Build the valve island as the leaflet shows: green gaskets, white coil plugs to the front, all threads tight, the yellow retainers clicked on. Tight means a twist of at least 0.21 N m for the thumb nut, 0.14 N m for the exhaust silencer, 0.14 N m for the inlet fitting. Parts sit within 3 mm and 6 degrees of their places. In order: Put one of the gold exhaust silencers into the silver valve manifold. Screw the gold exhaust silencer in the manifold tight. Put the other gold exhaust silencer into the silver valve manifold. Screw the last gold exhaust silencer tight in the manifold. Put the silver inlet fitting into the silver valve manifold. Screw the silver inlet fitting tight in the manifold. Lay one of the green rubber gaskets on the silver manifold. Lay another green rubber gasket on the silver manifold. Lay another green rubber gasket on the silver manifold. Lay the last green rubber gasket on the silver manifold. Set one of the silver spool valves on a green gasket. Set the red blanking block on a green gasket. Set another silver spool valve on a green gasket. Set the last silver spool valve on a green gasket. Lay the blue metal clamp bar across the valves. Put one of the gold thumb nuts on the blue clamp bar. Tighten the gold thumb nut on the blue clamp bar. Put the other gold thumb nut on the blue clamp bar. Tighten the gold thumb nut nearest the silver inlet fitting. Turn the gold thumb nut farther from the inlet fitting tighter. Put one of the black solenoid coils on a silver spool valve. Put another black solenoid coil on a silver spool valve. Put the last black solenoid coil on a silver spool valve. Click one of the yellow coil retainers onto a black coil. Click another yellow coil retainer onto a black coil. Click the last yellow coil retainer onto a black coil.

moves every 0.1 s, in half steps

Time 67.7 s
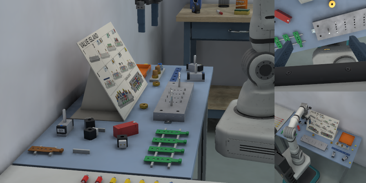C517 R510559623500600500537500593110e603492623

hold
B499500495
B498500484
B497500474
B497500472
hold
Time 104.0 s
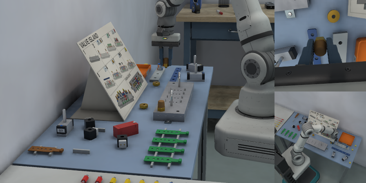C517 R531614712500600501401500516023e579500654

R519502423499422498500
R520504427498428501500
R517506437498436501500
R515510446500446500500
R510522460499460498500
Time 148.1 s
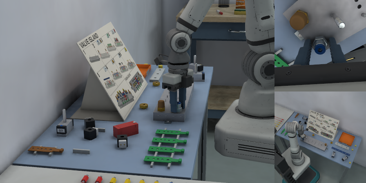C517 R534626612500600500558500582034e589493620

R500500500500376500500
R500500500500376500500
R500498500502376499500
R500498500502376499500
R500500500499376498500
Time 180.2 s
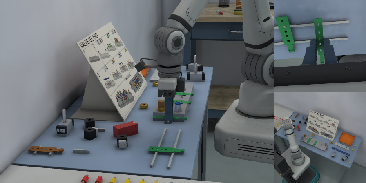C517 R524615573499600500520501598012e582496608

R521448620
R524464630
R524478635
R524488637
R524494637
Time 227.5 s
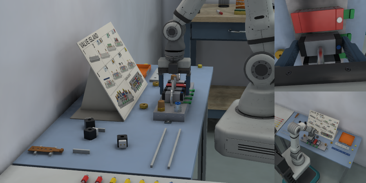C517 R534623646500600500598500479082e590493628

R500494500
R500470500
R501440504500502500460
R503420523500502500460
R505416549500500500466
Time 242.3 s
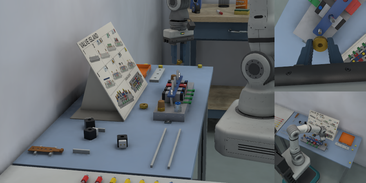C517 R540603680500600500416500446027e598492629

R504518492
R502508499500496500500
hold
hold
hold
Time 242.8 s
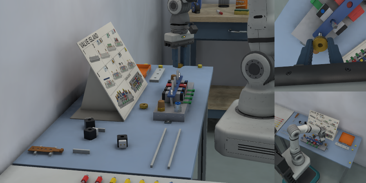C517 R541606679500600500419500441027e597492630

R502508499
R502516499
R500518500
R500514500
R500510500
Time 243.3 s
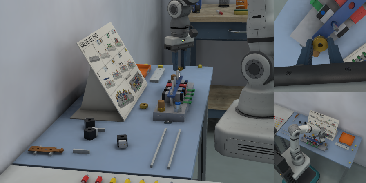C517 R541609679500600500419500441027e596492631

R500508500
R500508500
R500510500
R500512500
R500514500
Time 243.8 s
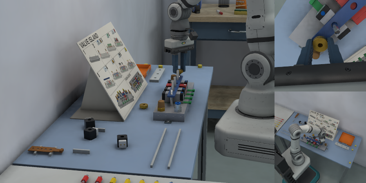C517 R541612679500600500419500441027e594493632

R500512500
R500510500
hold
hold
R500502500500546500500
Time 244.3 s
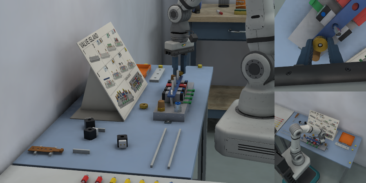C517 R541614679500600500418500443027e593493633

R500502500500592500500
R500502500500618500500
R500502500500620500500
R500500500500620500500
R500500500500620500500
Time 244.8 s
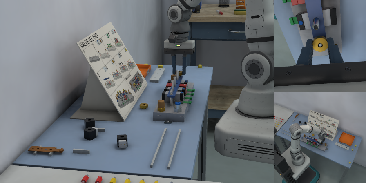C517 R541614679500600500408500539027e593493633

R500500500500620500500
R500500500500620500500
R500500500500620500500
R500500500502620499500
R500500500502620499500
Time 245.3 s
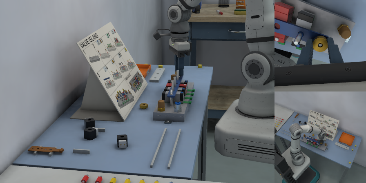C517 R541614679500600500488500599027e593493633

R500500500500620500500
R500500500500620500500
R500500500502620499500
R500500500502620499500
R500500500502620499500
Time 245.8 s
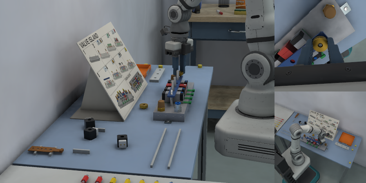C517 R541614679500600500580500560027e593493633

R500500500502618499500
R500500500502618499500
R500500500502620499500
R500500500502620499500
R500500500502620499500
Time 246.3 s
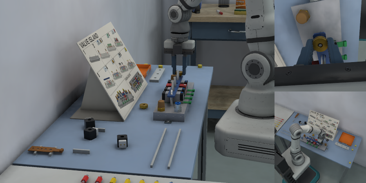C517 R541614679500600500592500461027e593493633

R500500500502620499500
R500500500500620500500
R500500500500620500500
R500500500500620500500
R500500500500620500500
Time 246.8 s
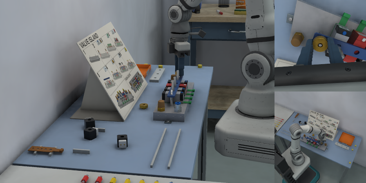C517 R541614679500600500512500401027e593493633

R500500500500618500500
R500500500500612500500
R500498500500574500500
hold
hold
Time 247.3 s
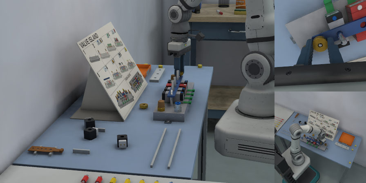C517 R541614679500600500451500413027e593493633

hold
R500500500499500498510
R500500500499500498508
hold
R500500500500500500500
R500500500500474500500
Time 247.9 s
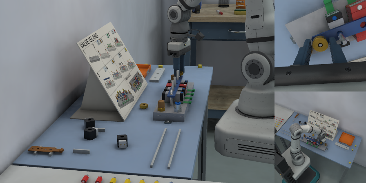C517 R541614679500600500451500413035e593493634

R500500500500426500500
R500500500500390500500
R500498500500376500500
R500498500500374500500
R500500500498374501500
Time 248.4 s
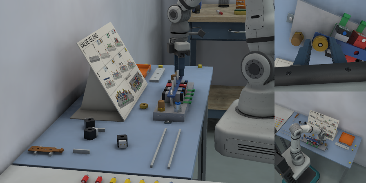C517 R541614679500600500535500406035e593493633

R500500500498374501500
R500500500500374500500
R500500500500372500500
R500500500499372498500
R500500500499374498500
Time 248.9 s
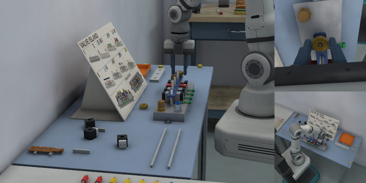C517 R541614679500600500599500490035e593493634

R500500500500374500500
R502500499500374500500
R500500500500374500500
R500500500500374500500
R500500500499374498500
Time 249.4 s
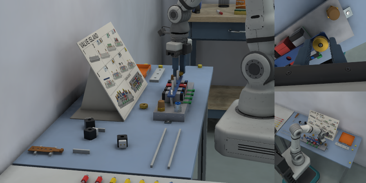C517 R541614679500600500554500584035e593493633

R500498500499374498500
R500498500498372501500
R500500500498372501500
R500500500500374500500
R500500500500374500500
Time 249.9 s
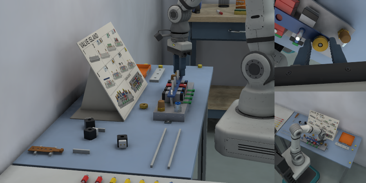C517 R541614679500600500449500586035e593493634

R500500500500374500500
R502500499500374500500
R500500500500374500500
R500500500500374500500
R501498502500374500500
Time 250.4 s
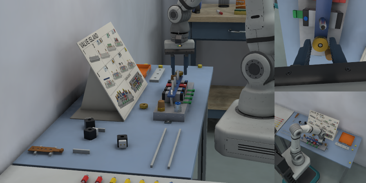C517 R541614679500600500400500493035e593493633

R500500500500400500465
R500500500500446500500
hold
hold
hold
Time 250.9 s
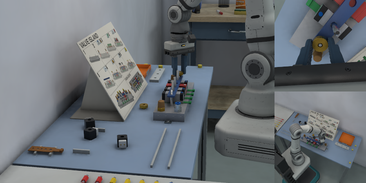C517 R541614679500600500414500449029e593493633

hold
R500498500500526500500
R500498500500574500500
R500498500500612500500
R500498500500624500500
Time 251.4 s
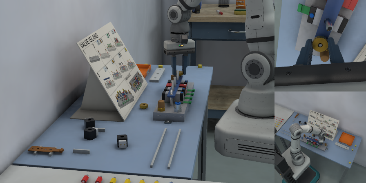C517 R541614679500600500400500490029e593493633

R500498500500626500500
R500498500500626500500
R500498500500626500500
R500498500502626499500
R500498500502628499500
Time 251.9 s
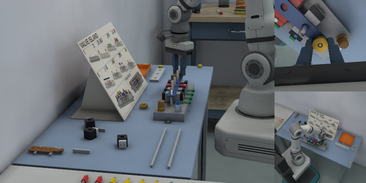C517 R541614679500600500446500584029e593493634

R500498500502628499500
R500498500500626500500
R500498500501626502500
R500498500503626500500
R500498500502626499500
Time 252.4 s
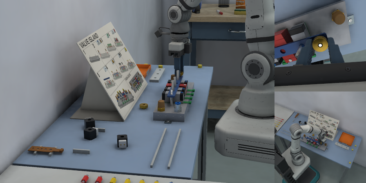C517 R541614679500600500552500586029e593493634

R500498500502626499500
R500498500502628499500
R500498500502628499500
R500498500502626499500
R500498500502626499500
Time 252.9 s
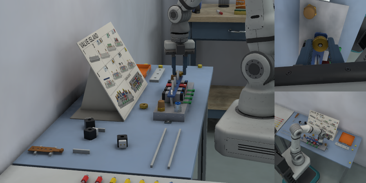C517 R541614679500600500600500492028e593493634

R500498500502626499500
R500498500502626499500
R500498500500626500500
R500498500500628500500
R500498500500628500500
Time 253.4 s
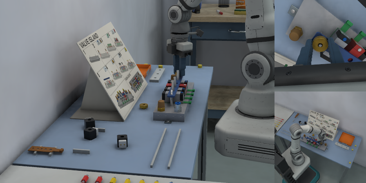C517 R541614679500600500538500407028e593493634

R500498500500626500500
R500498500500626500500
R500498500500600500500
R500498500500554500500
hold
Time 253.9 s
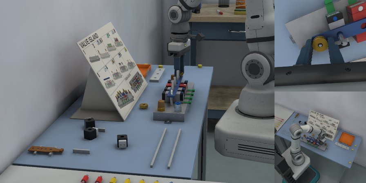C517 R541614679500600500451500413028e593493634

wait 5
R500496500
hold
hold
R500496500500500500510
R500496500500500500506
hold
hold
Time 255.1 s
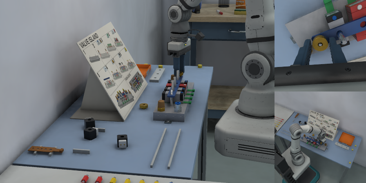C517 R541614679500600500451500413034e593493633

R500500500500474500500
R500500500500426500500
R500500500500390500500
R500500500500376500500
R500500500500374500500
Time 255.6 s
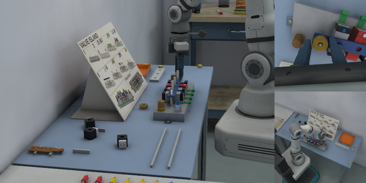C517 R541614679500600500524500403034e593493633

R500500500499374498500
R502500499499374498500
R500500500500372500500
R500500500498372501500
R500500500500374500500
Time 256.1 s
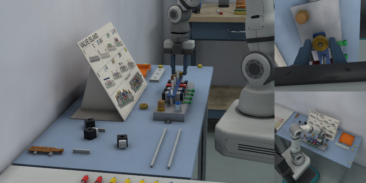C517 R541614679500600500598500479034e593493633

R500500500500374500500
R502500499500374500500
R500498500499374498500
R500500500499374498500
R500500500500374500500
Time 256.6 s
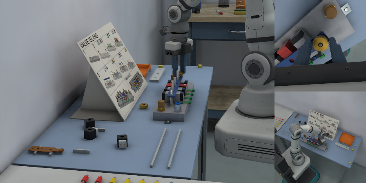C517 R541614679500600500563500578034e593493633

R500500500498374501500
R500498500500374500500
R500500500500372500500
R500500500500372500500
R500500500500374500500
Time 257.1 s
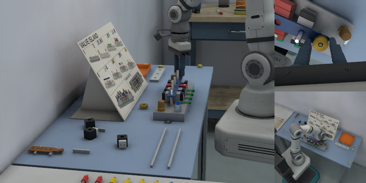C517 R541614679500600500458500591034e593493633

R500500500500374500500
R500500500500374500500
R500498500500374500500
R500500500500374500500
R500500500500374500500
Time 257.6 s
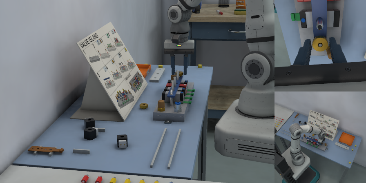C517 R541614679500600500400500504034e593493633

R500500500499374498500
R500498500500400500465
R500500500500446500500
hold
hold
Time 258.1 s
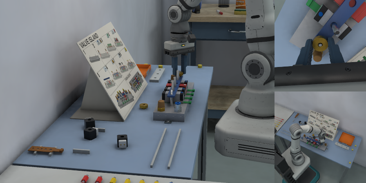C517 R541614679500600500414500449029e593493633

R500500500500528500500
R500500500500574500500
R500500500500610500500
R500500500500624500500
R500500500500626500500
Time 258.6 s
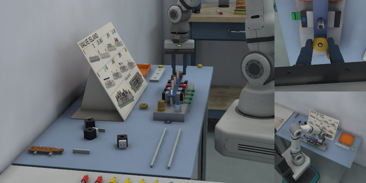C517 R541614679500600500403500523029e593493633

R500500500500628500500
R500500500502628499500
R500500500502626499500
R500500500500626500500
R500500500500626500500
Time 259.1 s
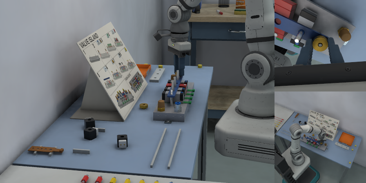C517 R541614679500600500477500597029e593493634

R500500500500626500500
R500500500502626499500
R500500500502628499500
R500500500502628499500
R500500500502626499500
